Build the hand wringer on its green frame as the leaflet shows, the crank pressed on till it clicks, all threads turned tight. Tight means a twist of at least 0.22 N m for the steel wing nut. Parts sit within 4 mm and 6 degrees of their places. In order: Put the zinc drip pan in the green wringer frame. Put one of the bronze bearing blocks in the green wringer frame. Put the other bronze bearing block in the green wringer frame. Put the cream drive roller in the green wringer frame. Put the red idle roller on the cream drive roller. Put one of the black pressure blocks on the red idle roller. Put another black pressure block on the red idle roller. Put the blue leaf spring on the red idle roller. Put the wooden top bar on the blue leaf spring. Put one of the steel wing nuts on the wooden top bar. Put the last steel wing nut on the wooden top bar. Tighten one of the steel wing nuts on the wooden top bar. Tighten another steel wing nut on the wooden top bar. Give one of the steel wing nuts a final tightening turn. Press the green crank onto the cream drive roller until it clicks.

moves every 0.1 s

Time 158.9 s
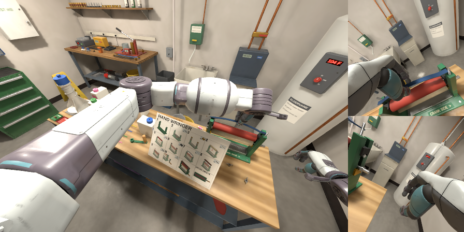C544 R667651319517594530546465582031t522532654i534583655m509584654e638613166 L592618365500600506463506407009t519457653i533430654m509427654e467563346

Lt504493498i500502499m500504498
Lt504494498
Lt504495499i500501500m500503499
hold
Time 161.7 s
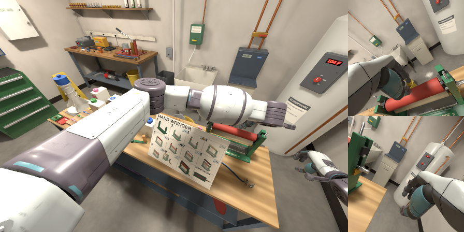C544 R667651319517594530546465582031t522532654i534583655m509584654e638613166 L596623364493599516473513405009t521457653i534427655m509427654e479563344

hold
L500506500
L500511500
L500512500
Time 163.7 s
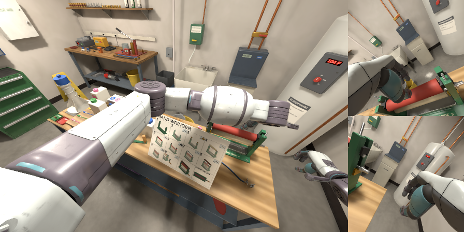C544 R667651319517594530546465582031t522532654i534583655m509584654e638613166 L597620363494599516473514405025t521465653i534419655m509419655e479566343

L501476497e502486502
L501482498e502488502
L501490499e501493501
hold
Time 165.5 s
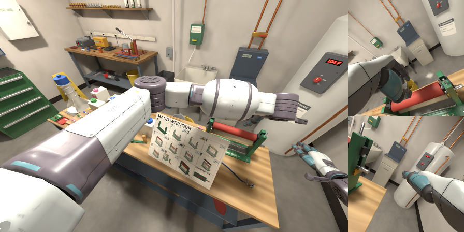C544 R667651319517594530546466582001t571616605i539660636m505617656e638613166 L598613362493599516473513405025t521465653i534419655m509419655e480561344

Rt473482513i501477514m502432430
Rt483489504i500487507
Rt493497499m500498485
Rt499496501m500500492
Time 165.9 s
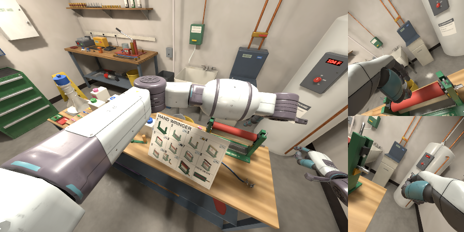C544 R667651319517594530546465582000t545599616i540637650m507549586e638613166 L598613362493599516473513405025t521465653i534419655m509419655e480561344

R498500499t500497501m500501494
R489503495498498501500
R478506490497496501500t499499500
R468509485496494501500
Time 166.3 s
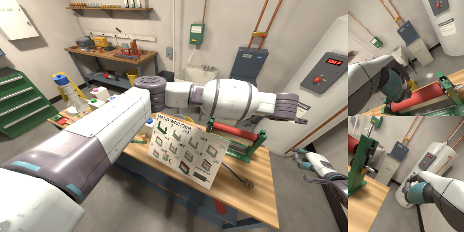C544 R662652317516595528544468584000t545596617i540637650m507550581e638612163 L598613362493599516473513405025t521465653i534419655m509419655e480561344

R461511481495492502500e500487484
R458512480494492502500e501486484
R458512481494492502500e500489487
R458513481495492502500e497492487
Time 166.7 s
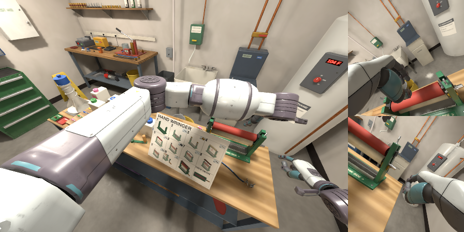C543 R644657308511597522534475591000t545596617i540637650m507550581e637608157 L598613362493599516473513405025t521465653i534419655m509419655e480561344

R458513480496492501500e495493485
R458512480497492500500e493495486
R457513480496492501500e494496488
R458513480495492502500e500491492
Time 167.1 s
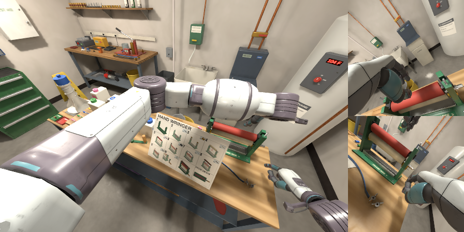C543 R626663299508598518523481595000t545596617i540637650m507550581e634606150 L598613362493599516473513405025t521465653i534419655m509419655e480561344

R459513481493492503500e506489497
R460513482491492504500
R462513483491492504500
R469511486493494504500
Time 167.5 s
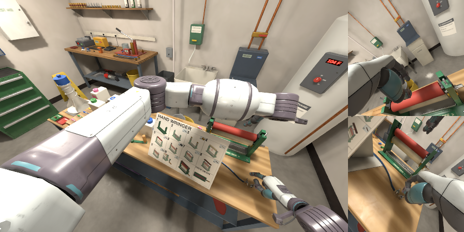C544 R608669290503600507512492599000t545596617i540637650m507550581e636603150 L598613362493599516473513405025t521465653i534419655m509419655e480561344

R477508489496495503500
R488505494
R497502498
hold
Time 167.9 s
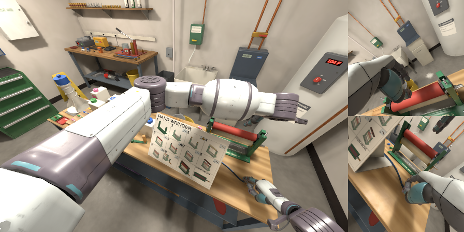C543 R602671287500600504508496600000t545596617i540637650m507550581e637602151 L598613362493599516473513405025t521465653i534419655m509419655e480561344

R501500500499500500500
hold
hold
R497504502
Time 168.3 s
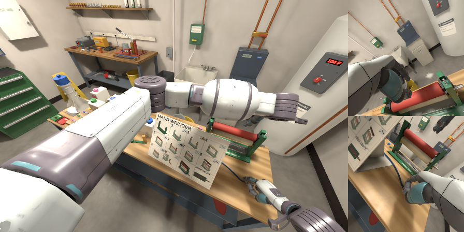C544 R602671287500600503508497600000t545596617i540637650m507550581e637602151 L598613362493599516473513405025t521465653i534419655m509419655e480561344

R495509504
R496510503
R499509502
R499508501
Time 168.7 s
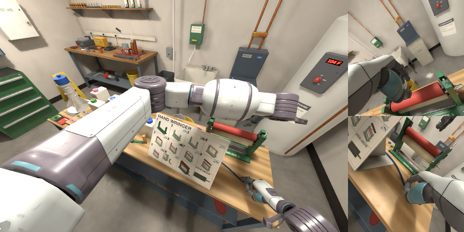C544 R600675288500600503508497600000t545596617i540637650m507550581e635606152 L598613362493599516473513405025t521465653i534419655m509419655e480561344

R500506500
R500504500
hold
Ri500501499
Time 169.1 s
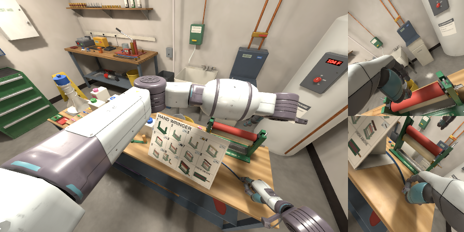C543 R600677288500600503508497600000t545596617i540637650m507550581e635607152 L598613362493599516473513405025t521465653i534419655m509419655e480561344

hold
hold
R500502500i499499500
R500503500
hold
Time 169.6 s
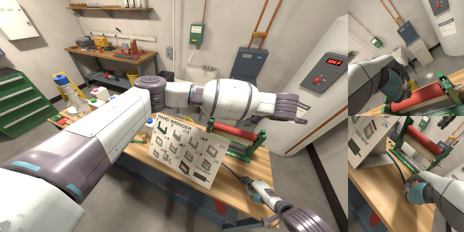C543 R600677288500600504508496600000t545596617i540637649m507550581e634607152 L598613362493599516473513405025t521465653i534419655m509419655e480561344

R500502500500500500500i500498501
hold
hold
R499501499i500498501
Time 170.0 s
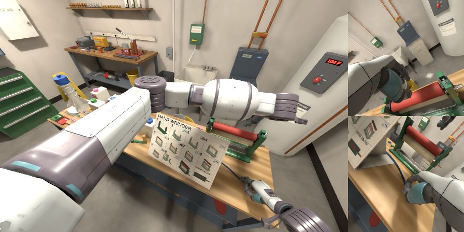C543 R600677289500600505508495600000t545596617i540637649m507550581e634607152 L598613362493599516473513405025t521465653i534419655m509419655e480561344

R498501497
R497502497
R497503497i500497501
R497503496
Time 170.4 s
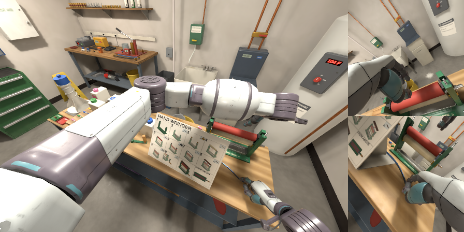C543 R599677288500600505508495600000t545596617i540637649m507550581e633607150 L598613362493599516473513405025t521465653i534419655m509419655e480561344

R497504496
R498504497i500497501
R499504498i500499500
R499504498i500501500
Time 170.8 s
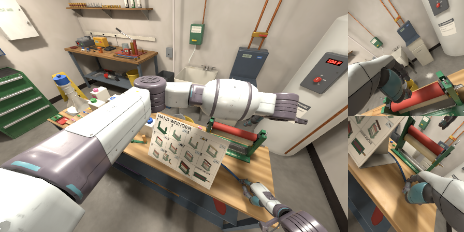C544 R598679286500600504508496600000t545596617i540634650m507550581e632608149 L598613362493599516473513405025t521465653i534419655m509419655e480561344

R499504499
Ri500502500
hold
R500501500
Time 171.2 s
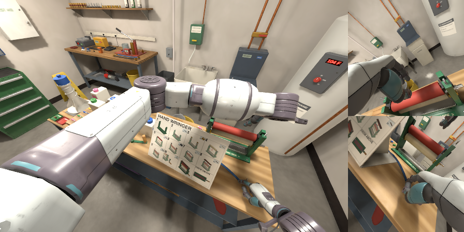C543 R598680286500600504508496600000t545596617i540637650m507550581e631608149 L598613362493599516473513405025t521465653i534419655m509419655e480561344

hold
Ri500501499
R501498501
R503495502i500500499
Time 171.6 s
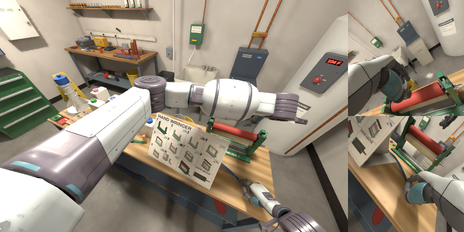C543 R598679286500600504508496600000t545596617i540637649m507550581e631608149 L598613362493599516473513405025t521465653i534419655m509419655e480561344

R504497504i500499500
R505501504
R503505503
R502506503
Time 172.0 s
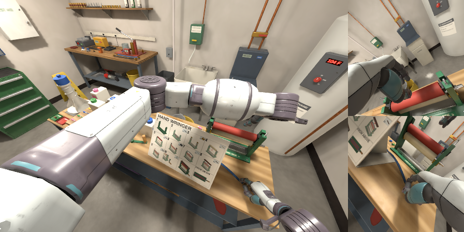C544 R600680288500600504508496600000t545596617i540636649m507550581e633608151 L598613362493599516473513405025t521465653i534419655m509419655e480561344

R502504506
R504503510i500499501
R505502513
R506502513
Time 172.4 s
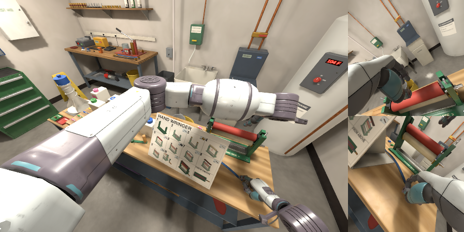C543 R601680292500600505508495600000t545596617i540636650m507550581e634609154 L598613362493599516473513405025t521465653i534419655m509419655e480561344

R508503513
R510503513i499500500
R513503512e514496515
R516502510e514493513
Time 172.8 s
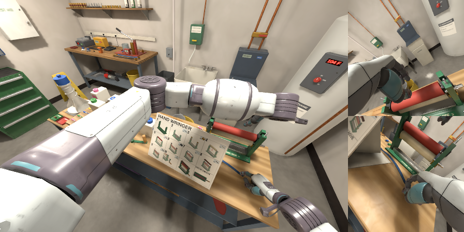C543 R606680297500600505508495600000t545596617i541637649m507550581e638609159 L598613362493599516473513405025t521465653i534419655m509419655e480561344

R520502506
R524502501
R525502496
R526502494i498498501
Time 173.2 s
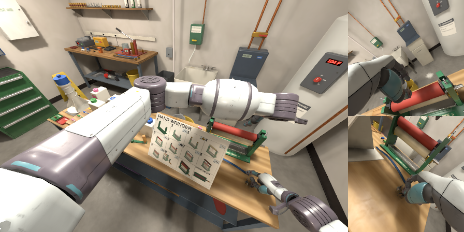C544 R615680297500600505508495600000t545596617i541638649m507550581e642603160 L598613362493599516473513405025t521465653i534419655m509419655e480561344

R526502493
R525503493i498497502
R525503493i498496502
R524502493
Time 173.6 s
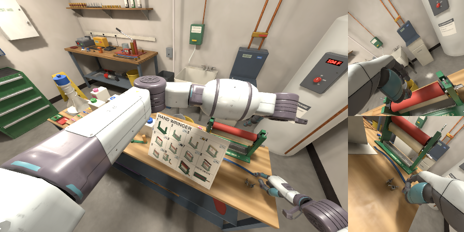C543 R626680295500600505508495600000t545596617i540638649m507550581e646595158 L598613362494599516473513405025t521465653i534419655m509419655e480561344

R519501493i498495502
R513499495
R507493497i499497501
R502486499i499498500
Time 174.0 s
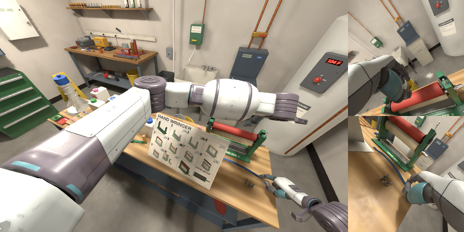C544 R630678293500600504508496600000t545596617i539634651m507550581e648590157 L598613362493599516473513405025t521465653i534419655m509419655e480561344

R497479501
R491475503i501501499
R481475510499505500500i501502499e499510507
R471477518499509500500e496526515
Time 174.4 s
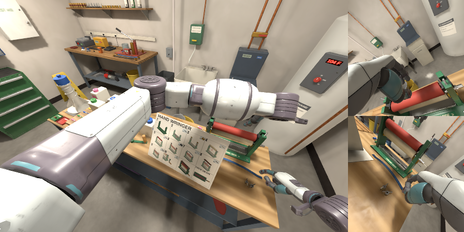C543 R624667296500600503513497599000t545596617i540635649m507550581e649590158 L598613362493599516473513405025t521465653i534419655m509419655e480561344

R466483522500512500500e496532523
R465488523500513500500e494537528
R466491523500513500500
R466491523500513500500
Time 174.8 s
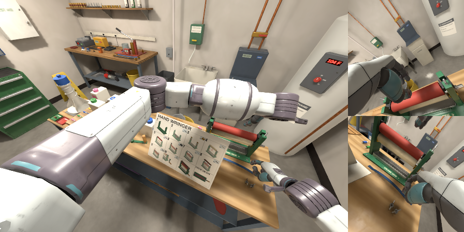C544 R609662306501600503532497595000t545596617i540636649m507550581e645607169 L598613362493599516473513405025t521465653i534419655m509419655e480561344

R466490523500512500500
R469491520500511500500
R474493517500509500500
R484496510500506500500
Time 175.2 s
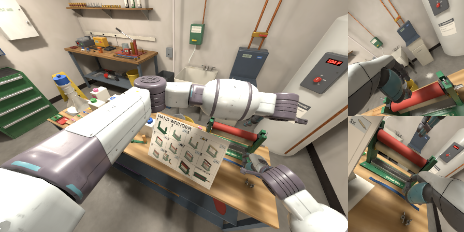C544 R597659314501600504547496588000t545596617i540636649m507550581e635626184 L598613362493599516473513405025t521465653i534419655m509419655e480561344

hold
hold
hold
L500500500
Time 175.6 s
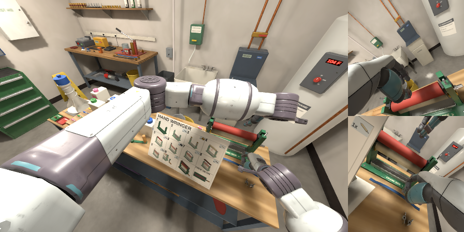C543 R597659314501600503548496588000t545596617i540636649m507550581e633628187 L598613362493599516473513405025t521465653i534419655m509419655e480561344

R500500501
Rt500498502
Rt498483518i499499502m500499512
Rt492451536i496494504m500510545
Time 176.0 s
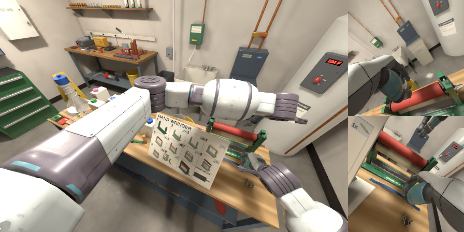C544 R597658314501600503547496588000t544587628i539636650m507548588e633628187 L598613362493599516473513405025t521465653i534419655m509419655e480561344

Rt486418535i495493504m500545567
Rt484418519i495495503m504570557
Rt484442503m503568528
Rt489466495m499540506
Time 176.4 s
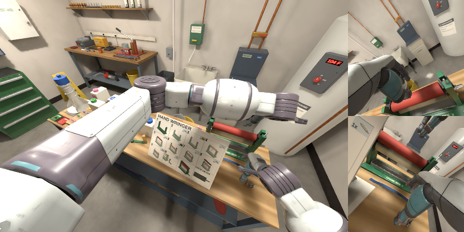C544 R597659314501600503547496588105t525498655i534629654m510619655e633628187 L598613362493599516473513405025t521465653i534419655m509419655e480561344

Rt494483496m499518500
hold
Rt499502500i500498500m500498499 L498500500t500501500i500499500m500499500
R500500499t500508501i500495500m500493499 L486497502t500505500i500495500m500495500
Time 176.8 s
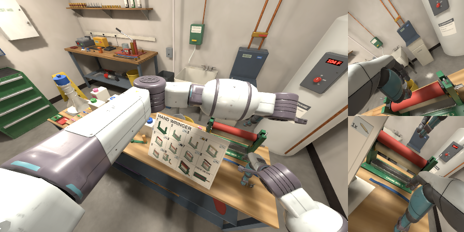C543 R597659314501600503547496588116t521489653i533625655m509627654e633628187 L596613362493599516473513405026t521465653i534419655m509419655e480561344

Rt500511501i500493500m500490500 L471494505500501499500t500508500i500492500m500492500
R499500499t500511500i501494498m500489500 L457491507501502498500t500511500i500490500m500490500e453497510
Rt500511500i501496498m500489500 L449490508501502497500t500511500i500489500m500489500e444495510
Rt500511500i500495499m500489500 L446490508503502496500t500511500i500489500m500489500e439496507
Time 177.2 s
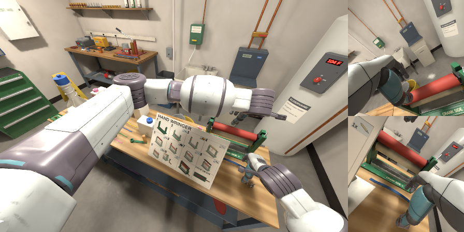C544 R597659314501600503547496588091t521504653i534616654m509614654e634628186 L578609365498598518471517406051t521477653i534406655m509406655e462560348

Rt500511500i500493500m500489500 L446491508504502495500t500511500i500489500m500489500e436499503
Rt500511500i500490500m500489500 L447491508505502495500t500510500i500490500m500490500e436498500
Rt500511500i500489500m500489500 L447492508505502496500m500494500e438498496
Rt500510500i500489500m500489500 L447492508504502497500e440496493
